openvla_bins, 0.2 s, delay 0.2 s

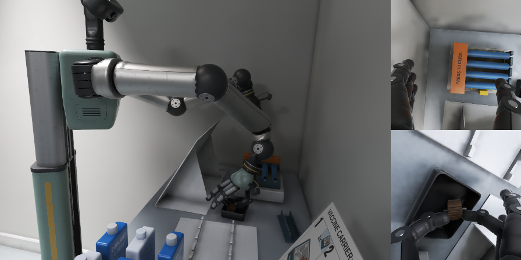R 123 268 957, -42 88 22, -87 -32 -39, 16, tips 0 -18 128, 23 78 145, 0 16 131, -23 80 144. L 284 -10 1207, 36 92 14, -24 24 -94, 126, tips 0 76 145, 23 -74 147, 0 -74 147, -23 -74 147. Base. Camera 499, 3 -97 -23

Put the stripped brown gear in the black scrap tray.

128 118 126 128 128 128 45 128 125 128 128 128 128 128 130 128 128 128 128 128 128 128 128 128 128 254 128 128 128 128 128 128 128 128 128 128 128 128 128 128 128
